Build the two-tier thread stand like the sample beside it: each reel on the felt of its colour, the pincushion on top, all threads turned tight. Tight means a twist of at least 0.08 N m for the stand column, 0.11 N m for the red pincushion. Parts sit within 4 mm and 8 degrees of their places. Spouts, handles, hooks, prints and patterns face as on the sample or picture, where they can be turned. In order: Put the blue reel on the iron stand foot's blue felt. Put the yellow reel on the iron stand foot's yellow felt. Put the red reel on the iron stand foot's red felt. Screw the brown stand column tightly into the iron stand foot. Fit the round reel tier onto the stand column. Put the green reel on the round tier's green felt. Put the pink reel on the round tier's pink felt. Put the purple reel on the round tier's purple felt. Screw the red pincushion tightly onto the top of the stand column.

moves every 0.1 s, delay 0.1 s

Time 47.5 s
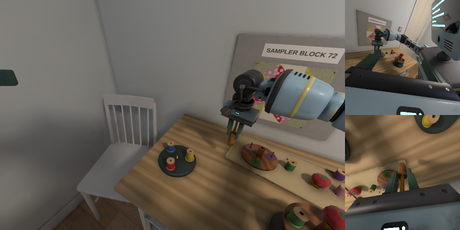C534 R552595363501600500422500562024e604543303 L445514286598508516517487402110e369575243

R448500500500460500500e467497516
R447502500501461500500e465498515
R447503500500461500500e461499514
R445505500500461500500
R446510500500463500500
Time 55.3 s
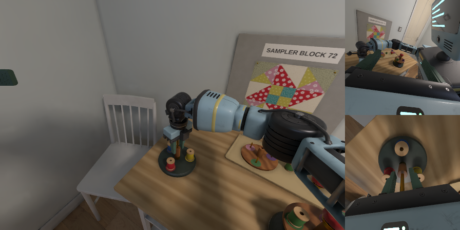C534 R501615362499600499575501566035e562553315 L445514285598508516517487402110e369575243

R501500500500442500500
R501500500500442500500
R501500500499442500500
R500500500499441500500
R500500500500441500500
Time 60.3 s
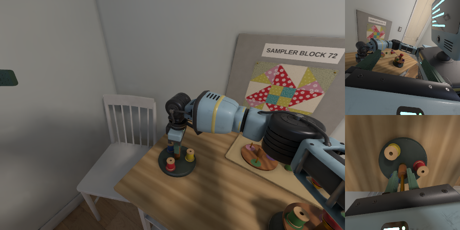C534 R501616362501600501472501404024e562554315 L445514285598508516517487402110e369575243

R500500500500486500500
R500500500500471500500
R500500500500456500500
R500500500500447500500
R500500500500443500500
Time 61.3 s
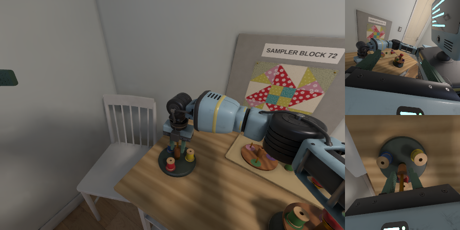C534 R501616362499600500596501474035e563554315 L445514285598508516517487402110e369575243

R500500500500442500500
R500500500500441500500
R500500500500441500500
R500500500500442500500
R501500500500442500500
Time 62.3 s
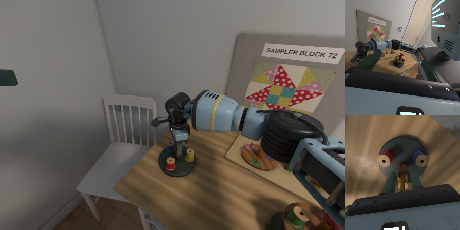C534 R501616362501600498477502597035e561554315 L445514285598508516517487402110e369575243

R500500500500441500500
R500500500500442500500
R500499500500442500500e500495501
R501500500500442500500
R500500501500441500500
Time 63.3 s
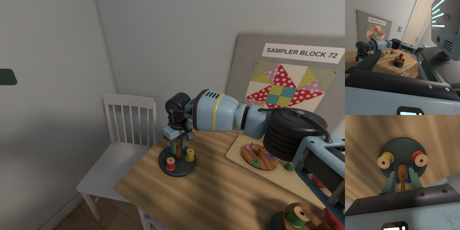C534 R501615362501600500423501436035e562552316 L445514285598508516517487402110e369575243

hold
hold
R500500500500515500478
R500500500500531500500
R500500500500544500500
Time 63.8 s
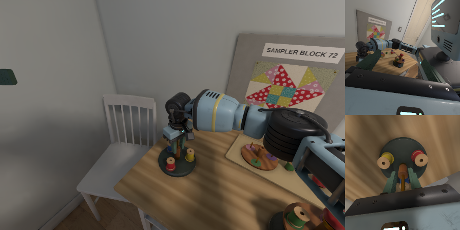C534 R501615362501600500418501442025e562552316 L445514285598508516517487402110e369575243

R500500500500553500500
R501500501500558500500
R501500501500559500500
R501500501500558499500
R502500500500558499500
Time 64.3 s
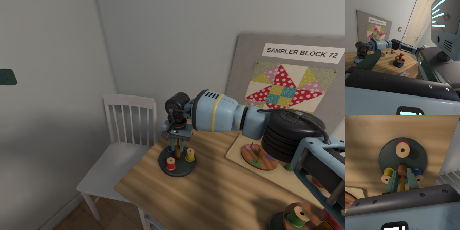C534 R500615361501600499408501538024e562553315 L445514285598508516517487402110e370575243

R502500500500559500500e501497500
R502500500499559500500
R502500500499559500500
R502500499499558499500
R503500499499558499500
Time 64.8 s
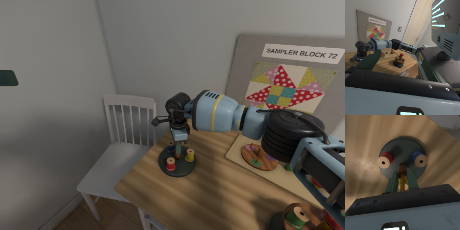C534 R500616362499600499480501598024e562553315 L445514286598507516517487402110e370575243

R503500499499558499500
R502500498499559499500
R502500498499559500500
R502500498499559500500
R502500498499558500500
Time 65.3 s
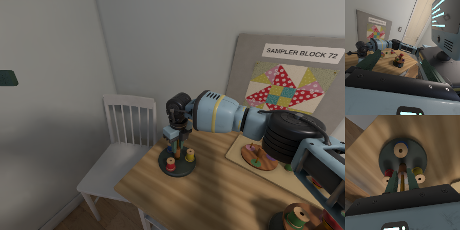C534 R500616362499600500584501554024e562554315 L445514286598508516517487402110e370575242

R502500498499558500500
R501500497499558500500
R501500497499558500500e501498500
R500500497499558501500
R500500498499558501500
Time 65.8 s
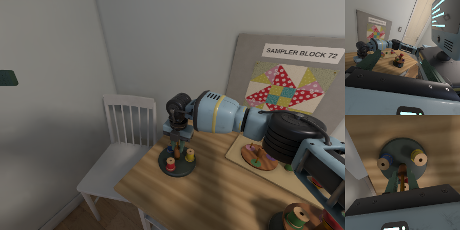C534 R501616362499600501587501450024e563554315 L445514286598508516517487402110e370575242

R500500498499558501500
R500500498499558500500
R500500498500557500500
R500500499500549500500
R500500499500538500500
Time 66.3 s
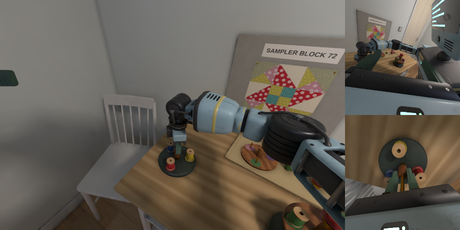C534 R501616362500600501498501400024e563555315 L445514286598508516517487402110e370575242

R500500499500521500500
hold
R500500500500501500500
hold
R499500500500498500511
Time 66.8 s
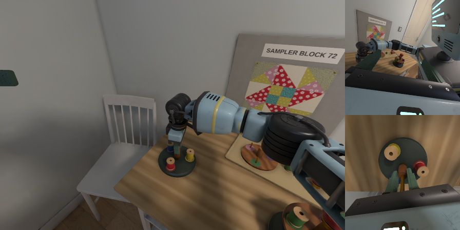C534 R501616362501600501472501404024e562555315 L445514286598508516517487402110e369575243

R499500500500487500500
R500500500500473500500
R500500500500461500500
R500500500500452500500
R500500500500448500500
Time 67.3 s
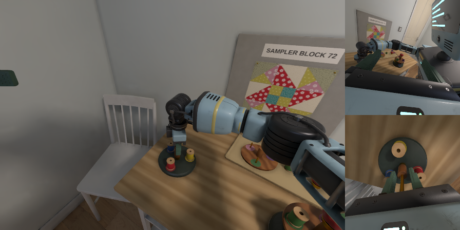C534 R501616362500600501517501401035e562555315 L445514286598508516517487402110e369575243

R500500500500448500500
R500500500500448500500
R500500500500447500500
R500500500500447500500
R500500500500448500500
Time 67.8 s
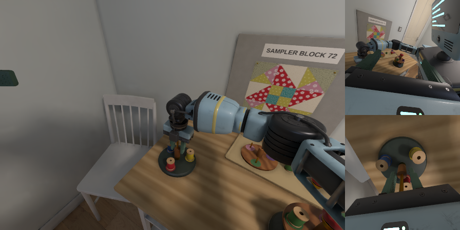C534 R501616362499600500591501460035e563555315 L445514286598508516517487402110e369575243

R500500500500448500500
R500500500500447500500
R500500500500447500500
R500500500500448500500
R500500500500448500500
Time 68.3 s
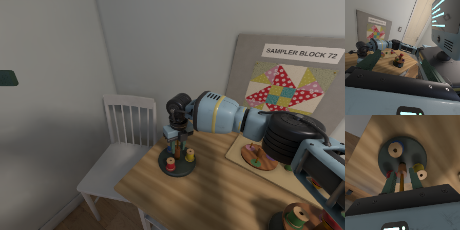C534 R501616362499600499584501554035e562555315 L445514286598508516517487402110e369575243

R500500500499447500500
R500500500499447500500
R500500500500449500500
R500500500500456500500e500496500
R500500500500466500500
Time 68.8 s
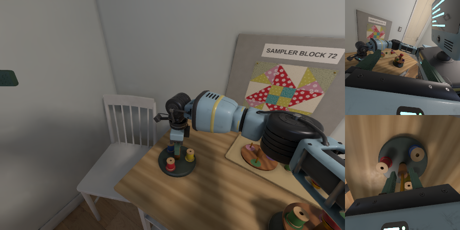C534 R501616362500600498504502600035e561554315 L445514286598508516517487402110e370575243

R500500500500481500500
hold
hold
R500500500500514500478
R500500500500529500500
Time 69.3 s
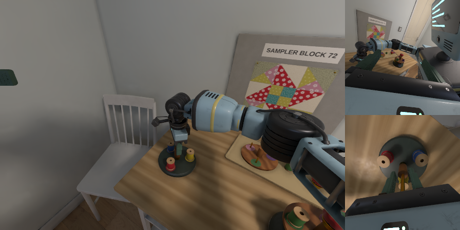C534 R501616362501600498483502598035e561553316 L445514285598508516517487402110e369575243

R500500500500541500500
R500500499500549500500
R500500499500553500500
R500500499500554500500
R500500499500555500500
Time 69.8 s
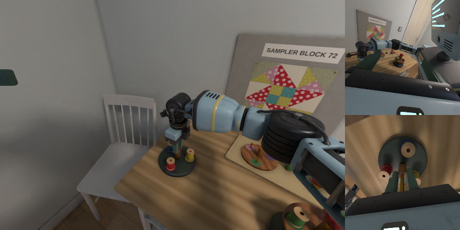C534 R501616362500600499554501584024e562554315 L445514285598508516517487402110e369575243

R500500499500555500500
R500500500500554500500
R501500500500554500500
R501500500500554500500e502497500
R501500500500553500500
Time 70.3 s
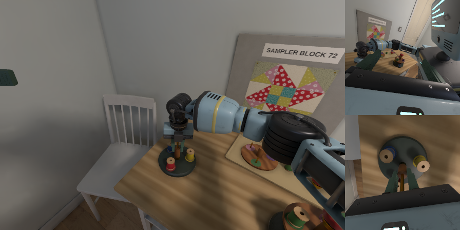C534 R500616362499600500599501488024e563555315 L445514285598508516517487402110e370575243

R501500500500547500500
R501500500500540500500
R501500500500533500500
R501500500500526500500
R502500500500516500500
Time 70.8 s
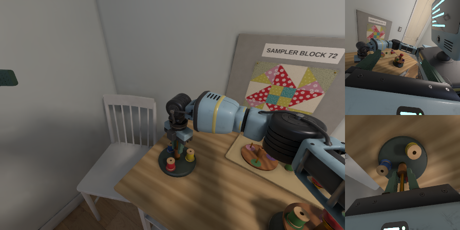C534 R500616362499600501565501424024e563554315 L445514285598508516517487402110e370575243

hold
hold
R500500500500500500500
hold
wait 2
R500500500500500500511
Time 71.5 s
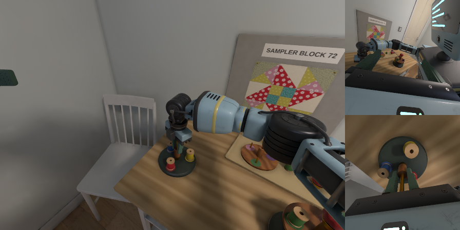C534 R500616362499600501558501419024e563554315 L445514285598508516517487402110e369575243

hold
hold
hold
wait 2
R501492499500500500509
R504483500500501500500
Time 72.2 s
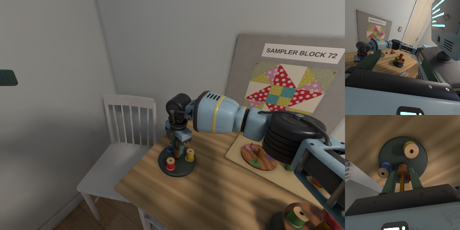C534 R500616362499600501558501419035e563554315 L445514285598508516517487402110e369575243

R513477501500504500500
R525477501499507500500
R538482502499510500500
R548488502500512499500
R552493502500514499500
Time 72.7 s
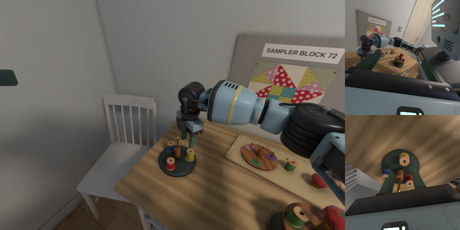C534 R511606362499600500550501413044e572549315 L445514285598507516517487402110e370575243

R552496502500514500500
R552498502499514500500
R552500502499515500500
R551501502500516500500
R552502502500516500500
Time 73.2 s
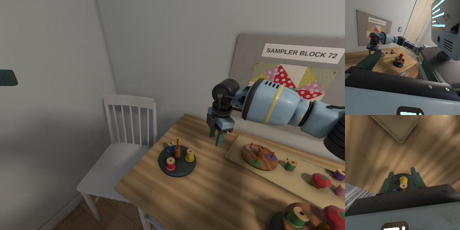C534 R541604364500600500522500402044e594549309 L445514285598507516517487402110e369575243

R552502502499515499500
R552503503499515499500e525497484
R551504503500515500500
R551505502500515500500
R551508502500514500500
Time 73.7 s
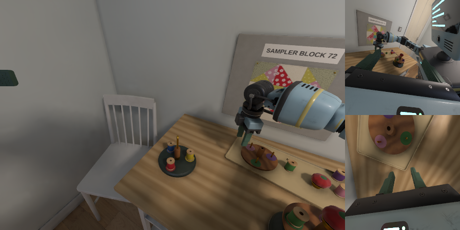C534 R570605365500600500493500400044e609549300 L445514286598507516517487402110e370575243

R549509503500512500500
R542512502500510500500
R534514501500509499500
R522514501500506499500
R511513500500503500500
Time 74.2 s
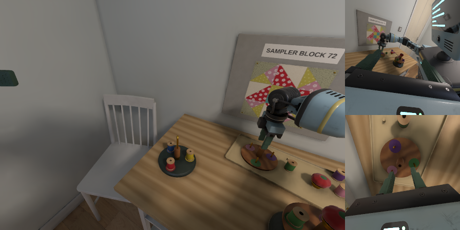C534 R592611367500600500473500404044e617551294 L445514286598508516517487402110e369575243

R504508500500501500500
hold
hold
hold
R499507501
R499514501
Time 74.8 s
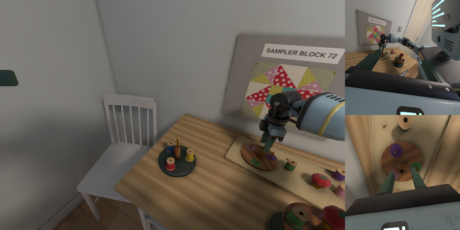C534 R594614367500600500472500404044e617552293 L445514286598508516517487402110e369575243

R499520501
R499521501
R500519500
R500514500
R500507500
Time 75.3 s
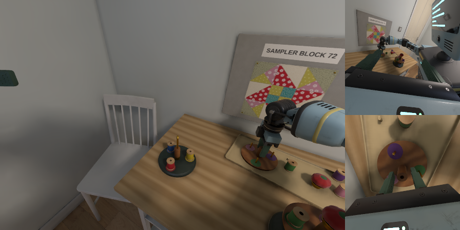C534 R594624367500600500472500404044e616556294 L445514286598508516517487402110e369575243

hold
hold
R500500500
hold
R500500500500500500469
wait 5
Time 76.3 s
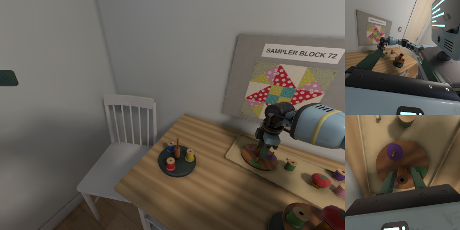C534 R594626367500600500472500404040e615556294 L445514286598508516517487402110e369575243

hold
hold
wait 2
R499491500500497500500
R496481500500493500500
R485473500500482500500e500487501
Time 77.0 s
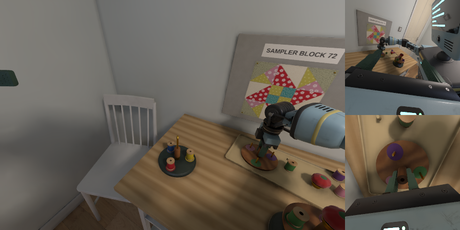C534 R593624367500600500473500404023e615556294 L445514286598508516517487402110e369575242

R474470499500472500500
R465470498500465500500
R462474498500462500500
R461478498499461500500
R461481498499461500500
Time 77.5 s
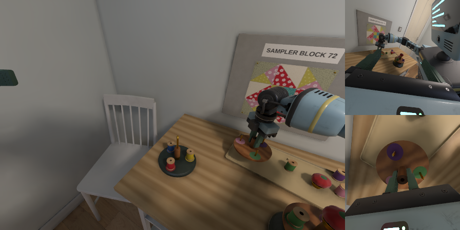C534 R581611366500600500518500402023e613550297 L445514286598508516517487402110e369575243

R463483498500461500500
R463483499500460500500
R463484499500460500500e483491511
R464486498500461500500e482491512
R464486498500461500500e481493511
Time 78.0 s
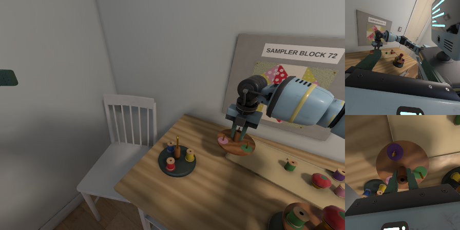C534 R561601365501600500580499440023e604547303 L445514286598508516517487402110e369575243

R464486498499460500500e479494511
R464485499500460501500
R464487498500461500500
R463486499500461500500
R462486499500460500500
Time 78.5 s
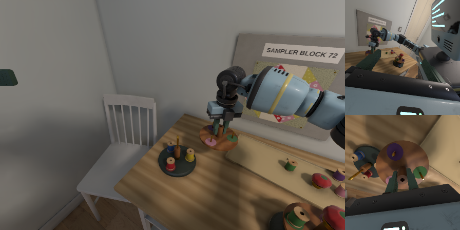C534 R539592364501600500598499518023e593543309 L445514285598508516517487402110e369575243

R462487498500460500500
R460487498500461500500
R457488498500461500500
R456489498500461500500
R457494498500465500500
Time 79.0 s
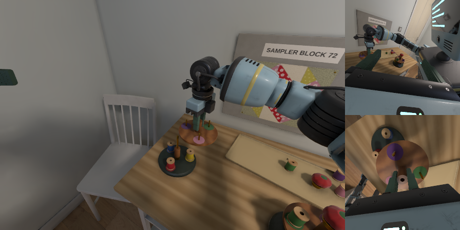C534 R517585363501600500560500580023e576540314 L445514285598508516517487402110e369575243

R461499499500470501500
R474506499500478501500
R487510499500487500500
R497510500500494500500
R500507500
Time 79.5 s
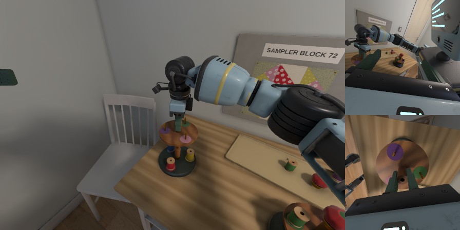C534 R501586362500600500515500599023e562540316 L445514285598508516517487402110e370575243

hold
R500501500
hold
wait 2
R499501499
R499503499
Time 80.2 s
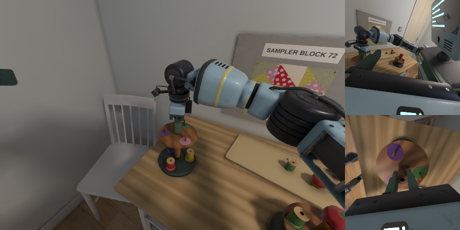C534 R501588362500600500514500599023e562541316 L445514285598508516517487402110e369575243

R500504499
R500505500
R500505500
R500505500
R500504500
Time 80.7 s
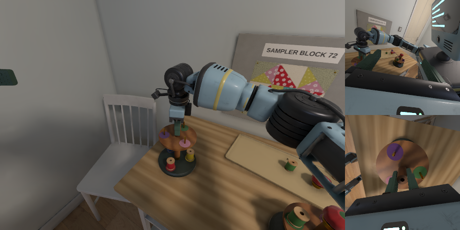C534 R500591362500600500514500599023e562542316 L445514285598508516517487402110e369575243

R500504500
R500505500
R500505500
hold
hold
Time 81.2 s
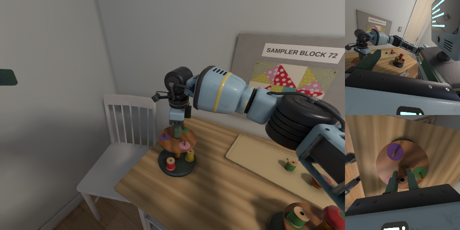C534 R500594362500600500514500599023e562544316 L445514285598508516517487402110e369575243

hold
R500503500
R500507500
R500511500
R500513500
R500515499
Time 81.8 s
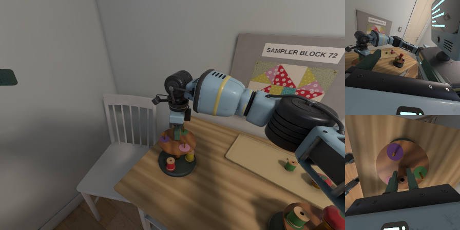C534 R500596362500600500514500599023e562545316 L445514285598508516517487402110e369575243

R500515499
R500514500
R500512500
R500510500
R500508500
